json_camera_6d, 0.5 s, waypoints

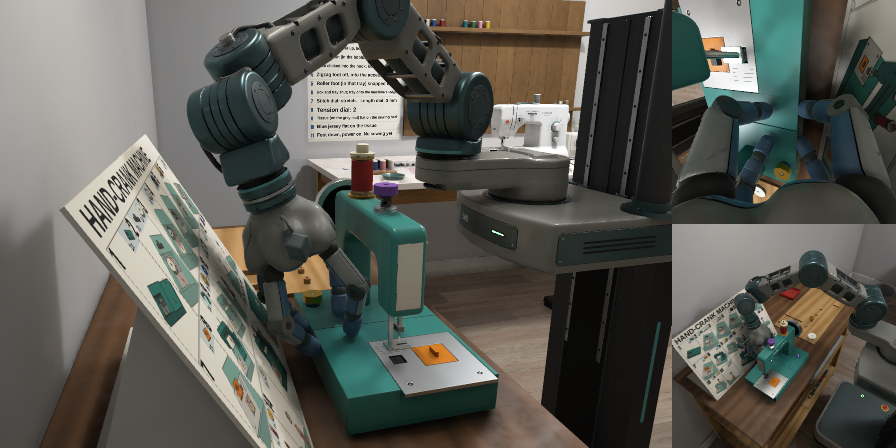R -13 116 610, 35 88 33, -82 12 56, 51, tips 0 -33 158, 36 0 158, 0 37 158, -34 0 158. Base. Camera 324, 0 -97 -26
{"arm": {"position": [-0.013, 0.116, 0.610], "rotation": [-0.452, 0.464, -0.762, -0.820, 0.120, 0.559], "gripper": 0.051, "thumb": [0.000, -0.033, 0.158], "index": [0.036, 0.000, 0.158], "middle": [0.000, 0.037, 0.158], "ring": [-0.034, 0.000, 0.158]}, "base": [0.000, 0.000, 0.000]}

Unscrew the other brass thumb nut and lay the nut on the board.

{"arm": {"position": [0.009, 0.115, 0.615], "rotation": [-0.442, 0.476, -0.760, -0.821, 0.126, 0.556], "gripper": 0.039, "thumb": [0.000, -0.033, 0.158], "index": [0.030, 0.000, 0.157], "middle": [0.000, 0.029, 0.156], "ring": [-0.034, 0.000, 0.158]}, "base": [0.000, 0.000, 0.000]}
